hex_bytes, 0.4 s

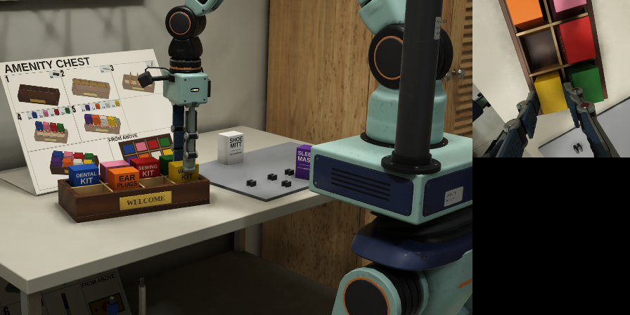R -99 435 1572, -1 100 0, -46 0 89, 40. Base. Camera 1389, 1 26 96, 100 -2 0

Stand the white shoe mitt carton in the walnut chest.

6C69295E97FB80079298D800800800
